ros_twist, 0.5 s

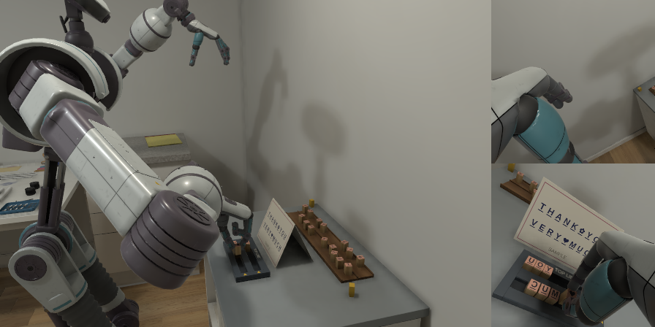R 453 -138 67, 2 -1 -100, 100 -8 2, 3, tips 21 41 153, 24 74 155, 8 55 79. L 480 462 584, 0 0 -100, -100 0 0, 119, tips 21 14 152, 30 -130 154, 6 -130 154. Base. Camera 278 -1092 619, 20 93 -30, 97 -22 -3

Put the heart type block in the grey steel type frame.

right_twist: {linear: {x: 0.000, y: 0.004, z: -0.042}, angular: {x: 0.00, y: 0.00, z: 0.00}}
right_gripper: {position: 0.000}
right_thumb: {thumb_x: -0.001, thumb_y: -0.020, thumb_z: 0.005}
right_index: {index_x: -0.003, index_y: 0.020, index_z: 0.006}
right_middle: {middle_x: 0.000, middle_y: 0.000, middle_z: 0.000}
left_twist: {linear: {x: 0.000, y: 0.000, z: 0.000}, angular: {x: 0.00, y: 0.00, z: 0.00}}
left_gripper: {position: 0.119}
left_thumb: {thumb_x: 0.000, thumb_y: 0.000, thumb_z: 0.000}
left_index: {index_x: 0.000, index_y: 0.000, index_z: 0.000}
left_middle: {middle_x: 0.000, middle_y: 0.000, middle_z: 0.000}
cmd_vel: {linear: {x: 0.000, y: 0.000}, angular: {z: 0.000}}
